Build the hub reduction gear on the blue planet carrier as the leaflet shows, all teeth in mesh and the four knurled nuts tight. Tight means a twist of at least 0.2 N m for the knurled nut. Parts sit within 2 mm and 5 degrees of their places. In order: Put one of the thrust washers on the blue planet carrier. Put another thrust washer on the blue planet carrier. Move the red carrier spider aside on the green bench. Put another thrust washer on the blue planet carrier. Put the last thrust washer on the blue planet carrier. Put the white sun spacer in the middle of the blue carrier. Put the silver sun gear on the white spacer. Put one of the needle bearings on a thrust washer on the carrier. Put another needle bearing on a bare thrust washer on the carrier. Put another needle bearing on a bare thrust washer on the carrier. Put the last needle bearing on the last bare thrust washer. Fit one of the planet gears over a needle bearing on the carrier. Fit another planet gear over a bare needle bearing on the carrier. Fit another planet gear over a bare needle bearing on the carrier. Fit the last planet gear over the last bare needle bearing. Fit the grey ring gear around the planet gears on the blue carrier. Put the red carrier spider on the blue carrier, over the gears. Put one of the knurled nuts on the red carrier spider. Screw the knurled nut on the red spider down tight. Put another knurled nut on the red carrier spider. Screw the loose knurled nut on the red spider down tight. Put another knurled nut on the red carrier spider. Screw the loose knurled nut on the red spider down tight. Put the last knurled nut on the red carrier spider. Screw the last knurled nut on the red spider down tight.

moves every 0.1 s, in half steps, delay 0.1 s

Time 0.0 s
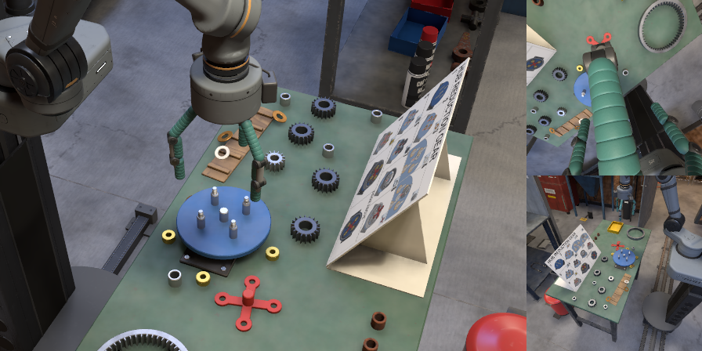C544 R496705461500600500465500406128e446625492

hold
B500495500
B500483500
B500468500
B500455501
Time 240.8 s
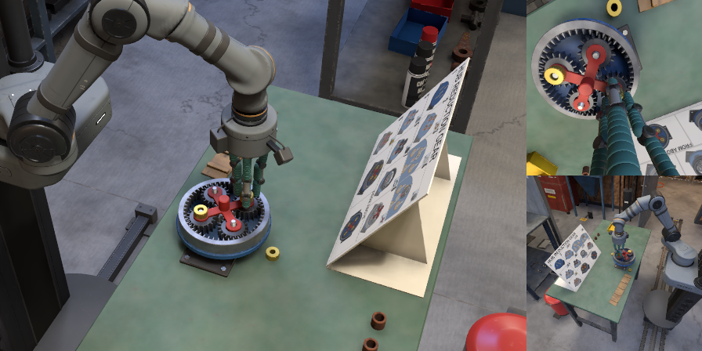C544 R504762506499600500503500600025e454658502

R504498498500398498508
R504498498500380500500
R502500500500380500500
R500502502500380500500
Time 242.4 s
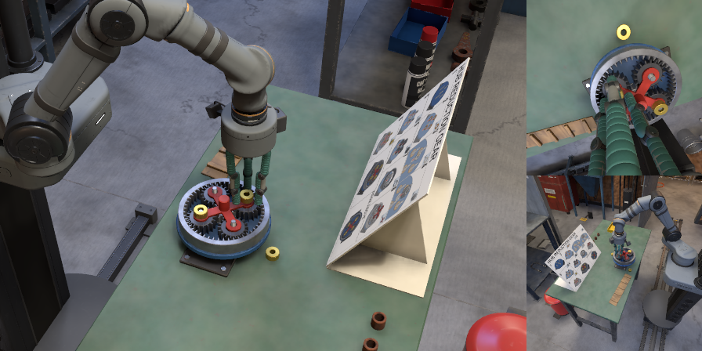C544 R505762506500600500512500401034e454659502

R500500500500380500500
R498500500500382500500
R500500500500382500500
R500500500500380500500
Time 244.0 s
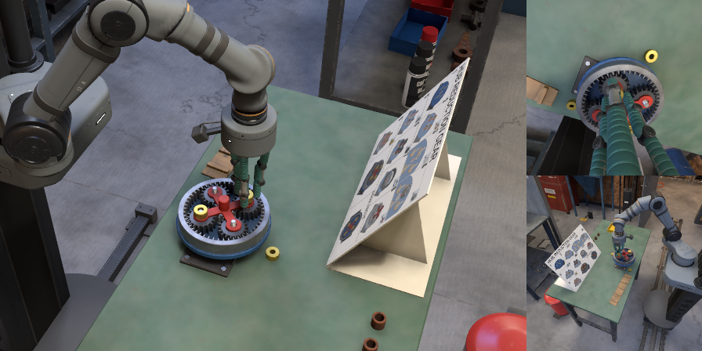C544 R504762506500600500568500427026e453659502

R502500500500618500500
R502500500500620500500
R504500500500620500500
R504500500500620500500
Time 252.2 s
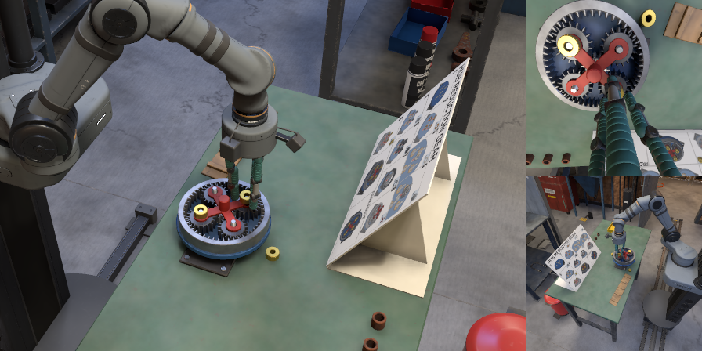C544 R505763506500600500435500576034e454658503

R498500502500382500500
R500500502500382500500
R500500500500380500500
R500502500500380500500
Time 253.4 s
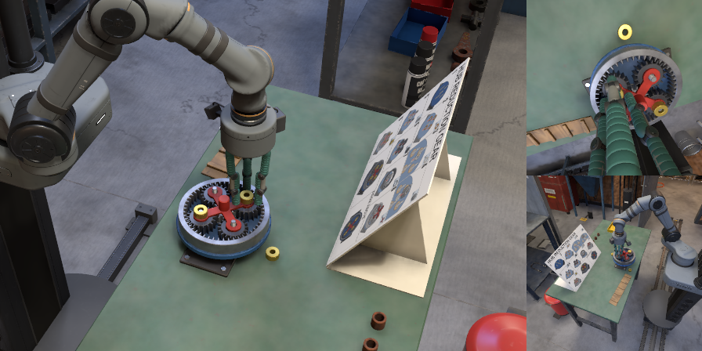C544 R504762506500600500525500403034e454659502

R500500500500380500500
R500500502500380500500
R500500500500380500500
R500500500500382500500
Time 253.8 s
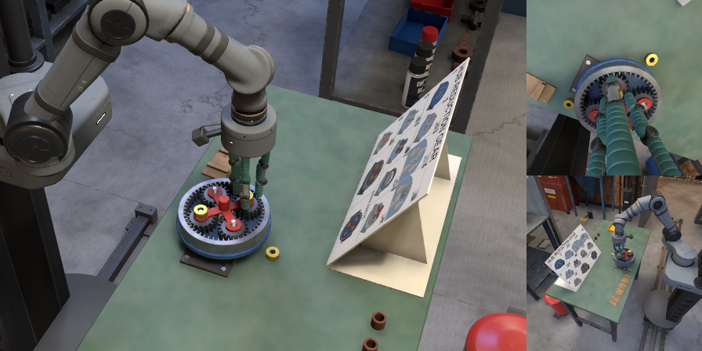C544 R504762506500600500587500450034e453659502

R500500500500380500500
R500502500500380500500
R500500500500396500487
R500500500500482500500
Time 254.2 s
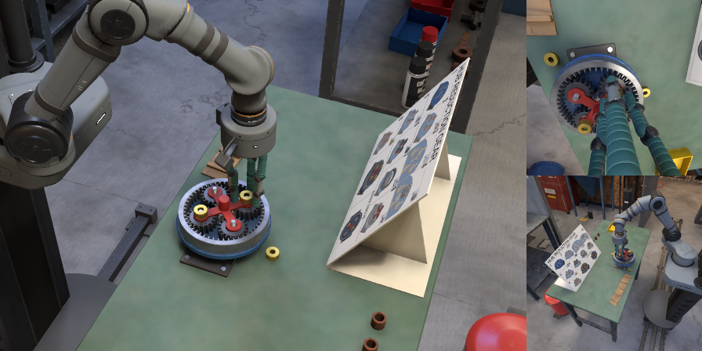C544 R504763506500600500593500537034e453659502

R500500500498570500500e498506500
R500500500500612500500
R500500498500620500500
R500500498500622500500
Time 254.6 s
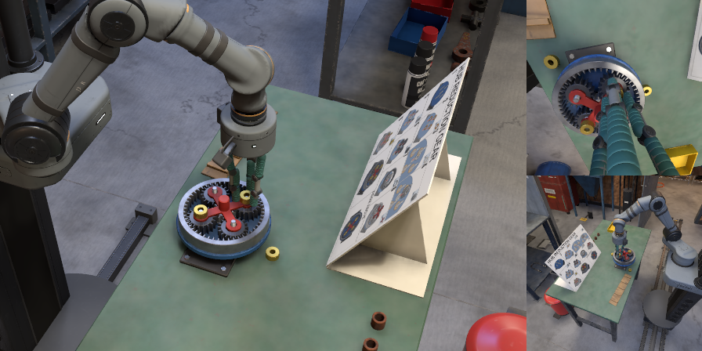C544 R504763506500600500599500510026e453659502

R500500498500620500500
R500500498500620500500
R500500498500620500500
R500500498500620500500
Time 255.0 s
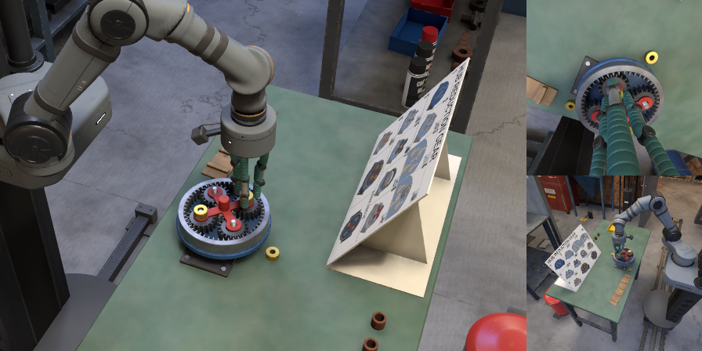C544 R504763506500600500569500428025e454659502

R502500500500618500500
R502500500500620500500
R502500500500620500500
R502500500500620500500e496502498
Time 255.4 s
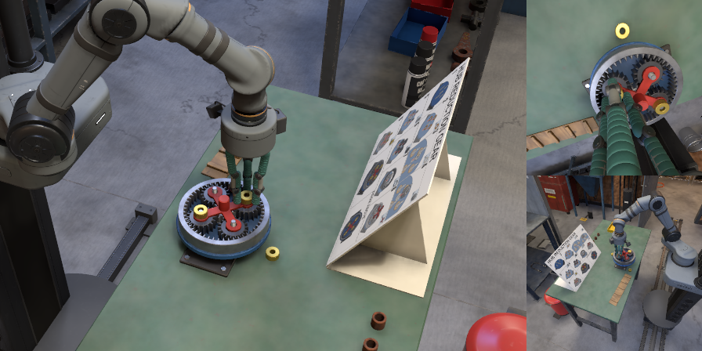C544 R504763506500600500487500401025e454658503

R502500500500618500500
R502500500500618498500
R502500500500620498500
R502500500500620500500
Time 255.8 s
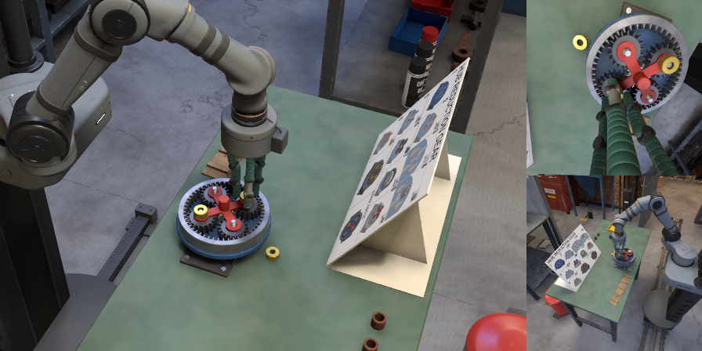C544 R504763506500600500409500458025e454659503

R502500500500620500500
R502500500500618500500
R502500500500618500500e498502498
R502500500498620500500
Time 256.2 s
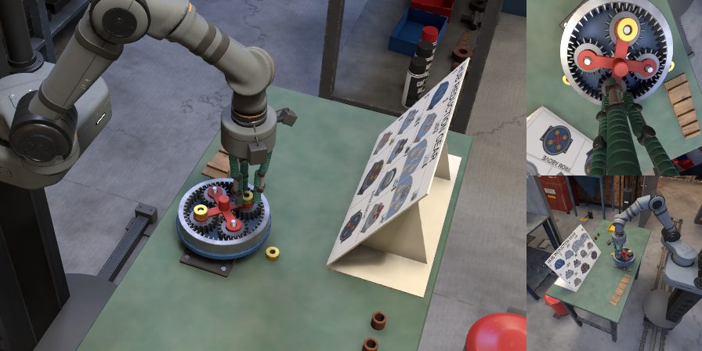C544 R504763506500600501411499545025e454658503

R502500500498620500500
R502500500500618500500
R500498500500612500500
R500498500500570500500
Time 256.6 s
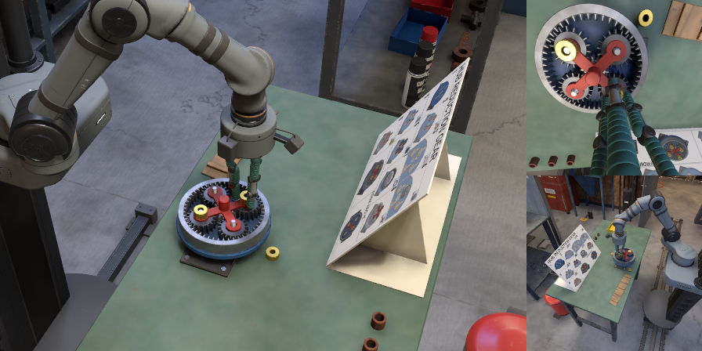C544 R504763506500600500469500595025e454658503

R500498500500526500500
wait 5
R500496498
hold
hold
R500496500500450500514
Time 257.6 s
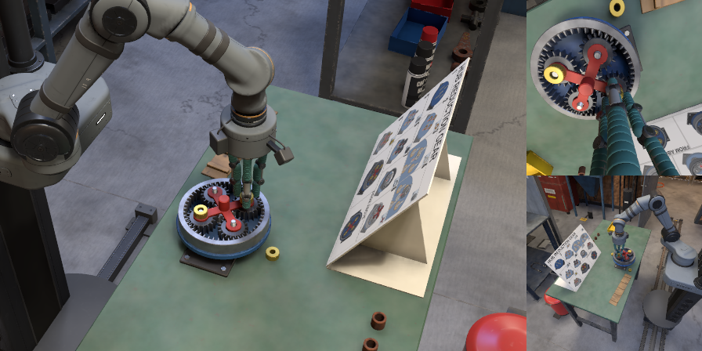C544 R504763506500600500500500600025e454658503

R500496500500400500508
R500496498500382500500
R498500500500380500500e496506496
R498502500500380500500
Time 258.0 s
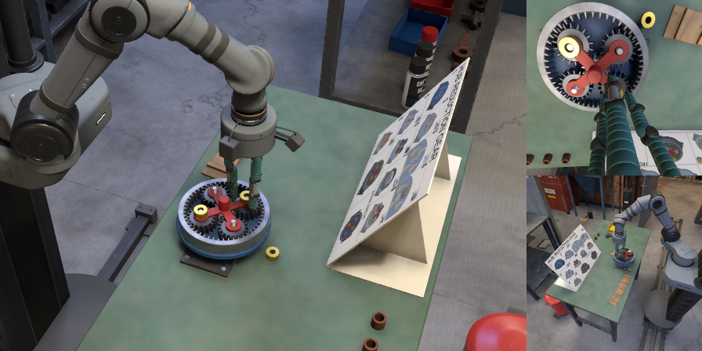C544 R504762506500600500436500577040e454658503

R498500500500380500500
R500500500500382500500
R502500502500382500500
R500500500502380500500
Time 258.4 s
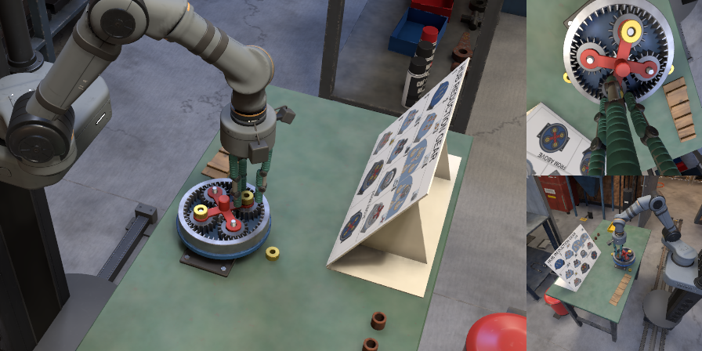C544 R504762506500600500400500509034e454658503

R500500500502380500500
R500500500500380500500
R500500500500382500500
R500500502500380500500
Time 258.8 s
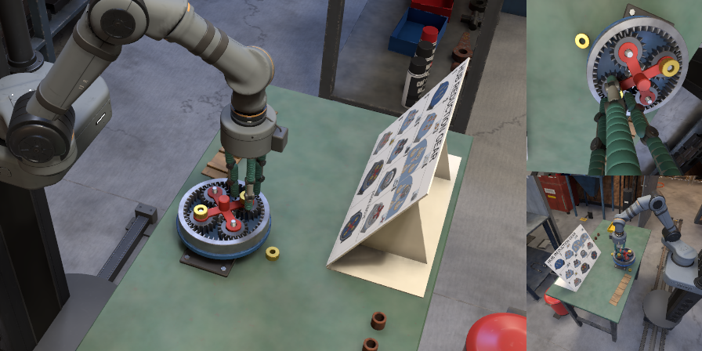C544 R504762506500600500440500420034e454658502

R500500500500380500500
R500500500500380500500
R500500500500382500500e496508496
R500500500500380500500
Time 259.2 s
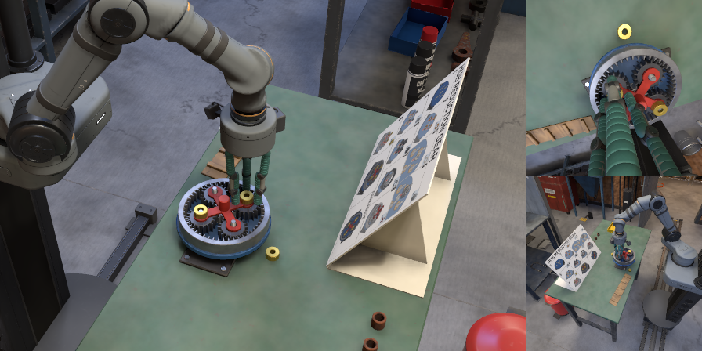C544 R504762506500600500525500403034e453659502

R500500498500380500500
R500500500500380500500
R500502500500382500500
R500500500500380500500
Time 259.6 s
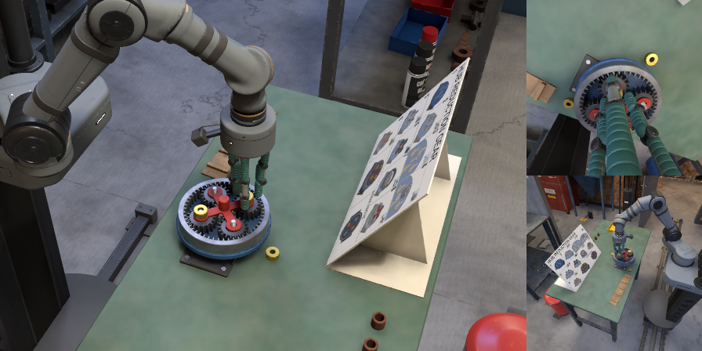C544 R504762506500600500586500450034e453659502

R502500500500382500500
R502500500500380500500
R500500500498398500485
R500500500498480500500
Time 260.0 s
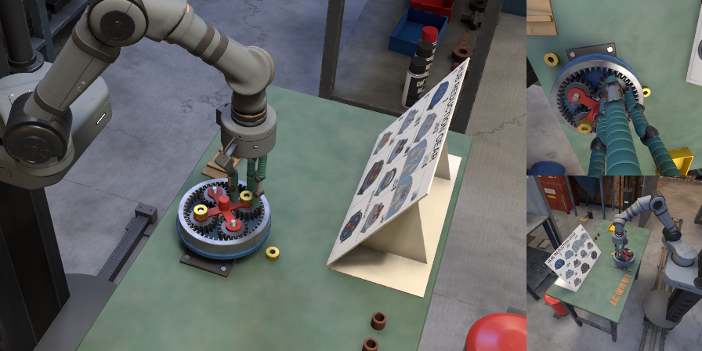C544 R504762506500600501593500537034e453659502

R500500500500570500500
R500500498500612500500
R500500498500620500500e496502498
R500500500500620500500
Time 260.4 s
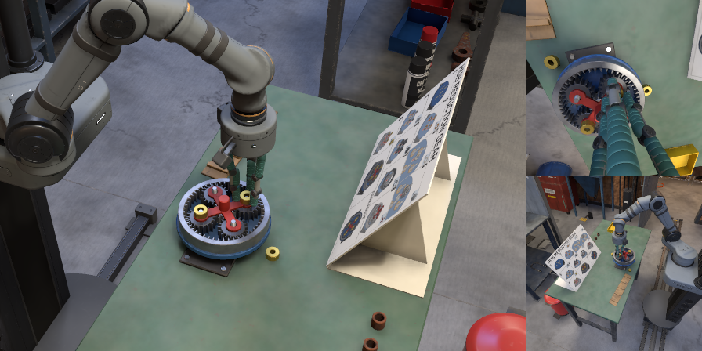C544 R504763506500600500600500499026e453659502

R500500500500620500500
R500500498500620500504
R500500498500620500500
R500500498500620500500
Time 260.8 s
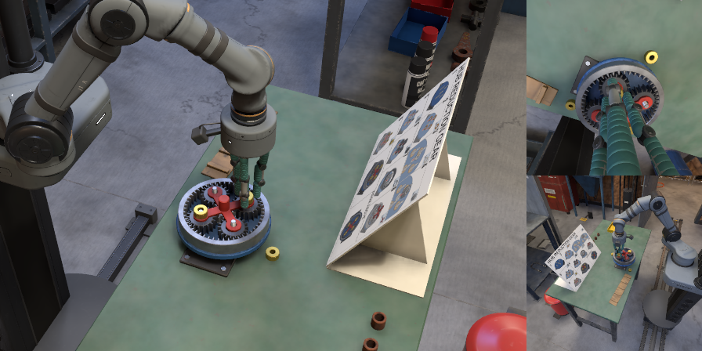C544 R504763506500600500569500428025e453659502

R500500498500620500500
R500500498500618500500e498502498
R500500498500618500500
R500500498500620500500
